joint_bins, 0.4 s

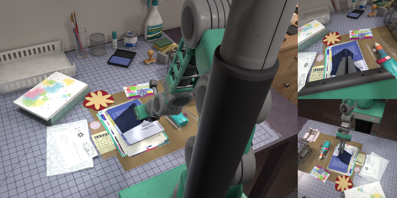R joints 14 7 38 119 -12 -25 163, 532 -50 834, 69 2 -72, 3 -100 0, 8. Torso joints 536. Camera -202 325 1624, 65 -37 -66, -46 -89 4

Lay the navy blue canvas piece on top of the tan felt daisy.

124 120 115 122 120 154 123 12 128
